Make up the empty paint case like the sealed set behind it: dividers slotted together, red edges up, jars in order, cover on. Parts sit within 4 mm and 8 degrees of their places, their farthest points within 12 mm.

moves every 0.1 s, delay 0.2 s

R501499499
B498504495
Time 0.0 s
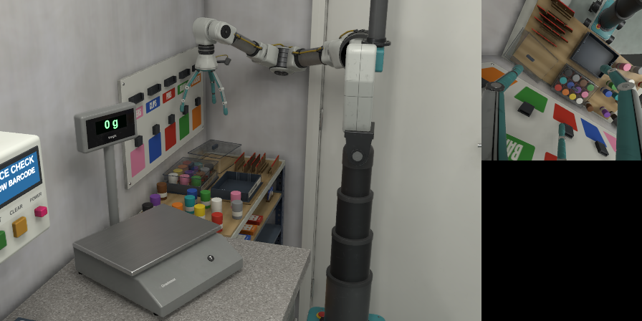C520 R466651792500600500477500403175t500404700i583548700m417548700e539614833

R501499498 B494514482
B489528465
B484541449
R499499497
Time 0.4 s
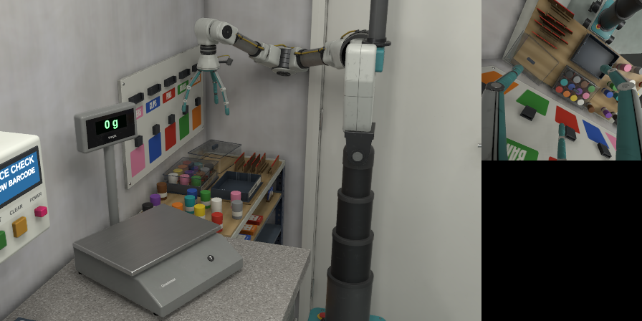C520 R468652794500600499474500403175t500404700i583548700m417548700e542614832

hold
hold
R503498500
hold
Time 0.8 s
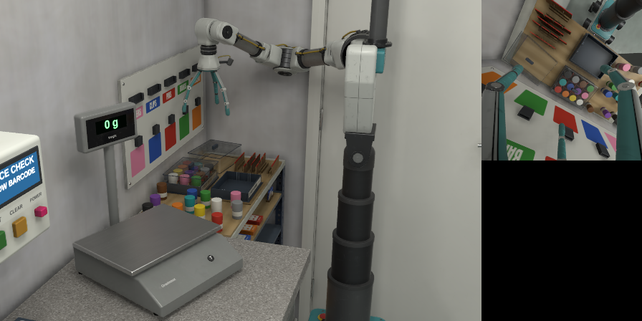C520 R468651792500600500474500403175t500404700i583548700m417548700e543614831

hold
hold
hold
hold
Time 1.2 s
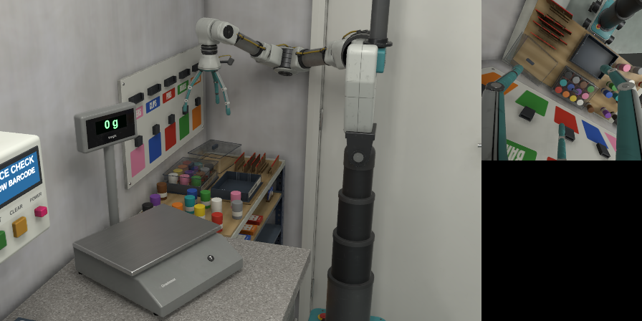C520 R468651793500600500474500403175t500404700i583548700m417548700e543614831

hold
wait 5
B500502500
B499512500
B498527500
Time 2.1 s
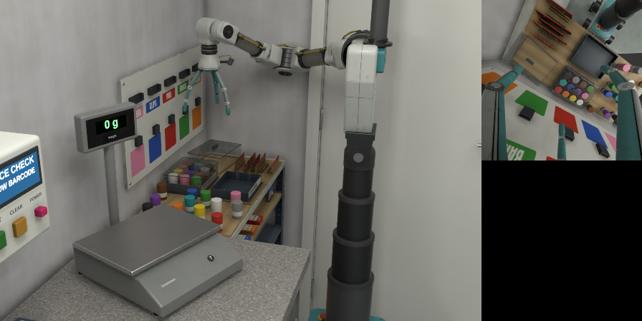C520 R468651792500600500474500403175t500404700i583548700m417548700e543614831

B498538500
B498539500
B499527500
B498512496
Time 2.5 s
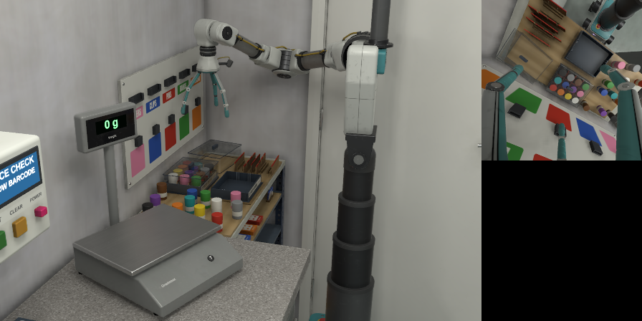C520 R467652786500600499474499403175t500404700i583548700m417548700e541614822

B496506485
B491511468
B486521451
B482530438
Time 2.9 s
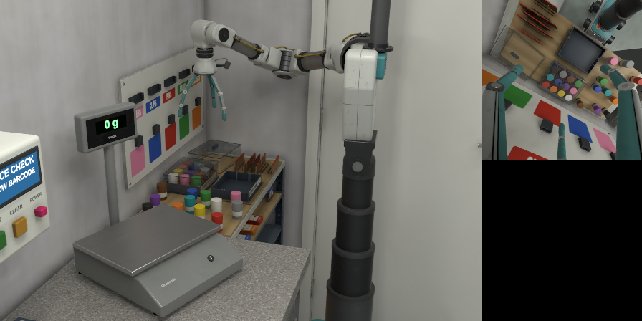C520 R466651775501600501473501404175t500404700i583548700m417548700e542614815

B481536432
B481537431
B482534436
B484526447
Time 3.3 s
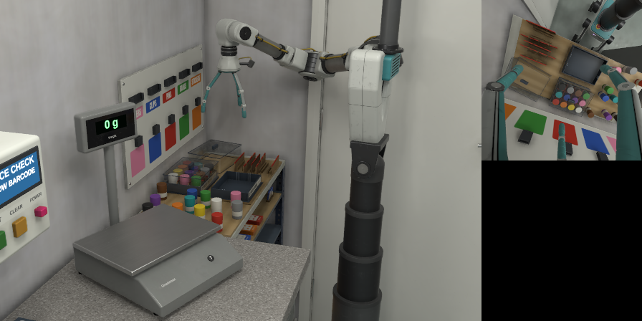C520 R489651786500600499455499410175t500404700i583548700m417548700e565614810

B489517463
B495507482
hold
hold
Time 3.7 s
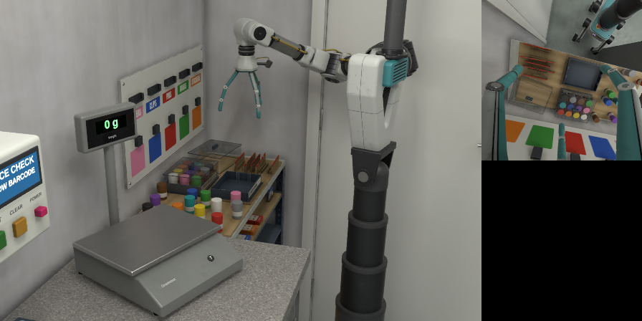C520 R503651785500600500444500417175t500404700i583548700m417548700e586614799

hold
hold
hold
hold
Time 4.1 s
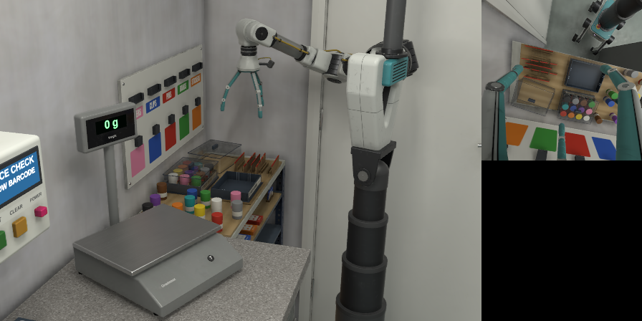C520 R504651788500600499444500417175t500404700i583548700m417548700e588615800

hold
hold
hold
hold
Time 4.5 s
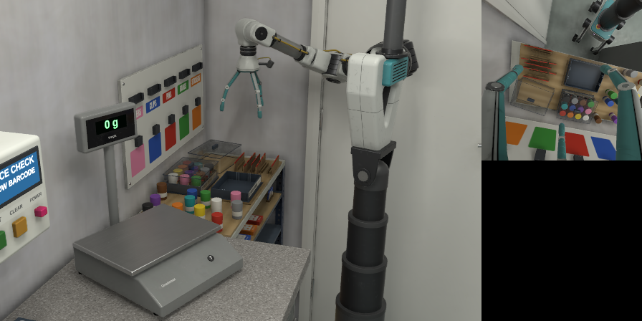C520 R503651787500600500444500417175t500404700i583548700m417548700e587614799

R501503501500503500500t500502500i499499500m501499500
R501507504500507500500t500507500i494497500m506497500e507498503
R501514508500511500500t500512500i490494500m510494500e512493506
R501517511500515500500t500511500i490494500m510494500e513490507
R501520512500517500500t500511500i491495500m509495500e513490507
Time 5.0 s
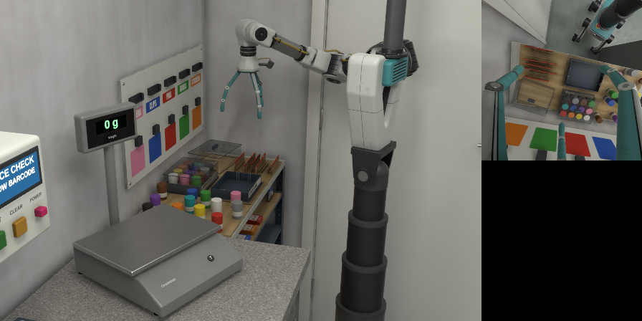C520 R504652788500600500441500419174t500407700i581547700m419547700e588615799

R501520512500518500500t500511500i490495500m510495500e512491506
R501521512500518500500t500511500i491495500m509495500e512491506
R501520512501517501500t500511500i491494500m509494500e511496504
R502521512501517501500t500511500i491494500m509494500e509503502
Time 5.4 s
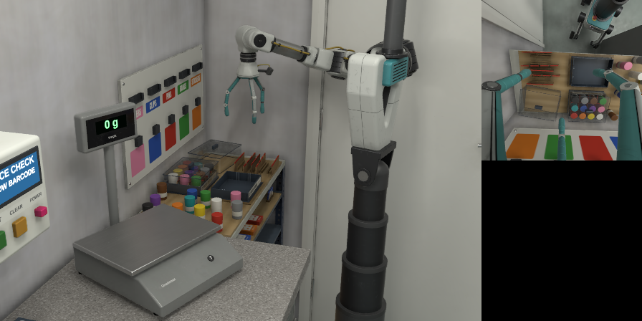C520 R504659792501600500428500431143t500423700i568539700m432539700e591611801

R502521512501517500500t500511500i490494500m510494500e507507500
R502521512500518500500t500511500i490495500m510495500
R500521513500518500500t500511500i490495500m510495500
R501521513500518500500t500511500i490494500m510494500
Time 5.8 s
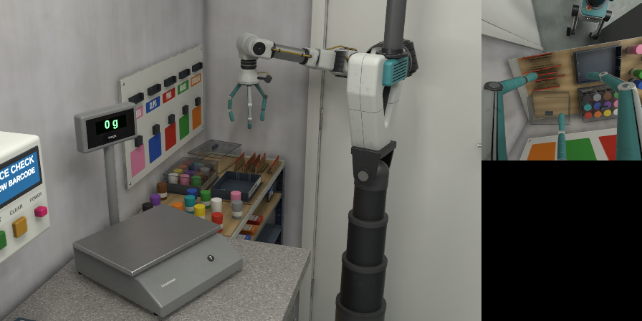C520 R504666797500600500415500447114t500438700i555532700m445532700e594611802

R501521512500518500500t500512500i490494500m510494500
R501520512500518500500t500512500i490494500m510494500
R501520512501517500500t500512500i490494500m510494500
R501521512501517500500t500512500i489494500m511494500
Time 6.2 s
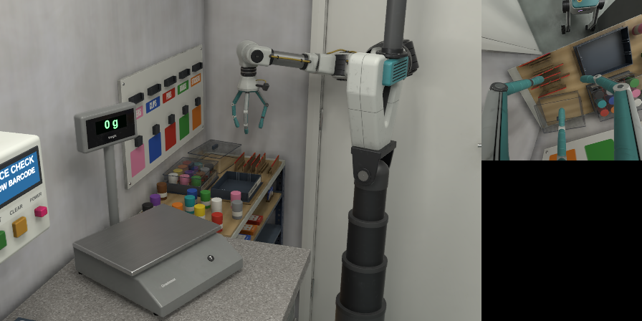C520 R504673801501600500407500464089t500450700i544526700m456526700e595614802

R501521512501517501500t500512500i489494500m511494500
R501521512500518501500t500513500i489494500m511494500
R501521512500518500500t500513500i489494500m511494500
R501520513500518500500t500512500i489493500m511493500
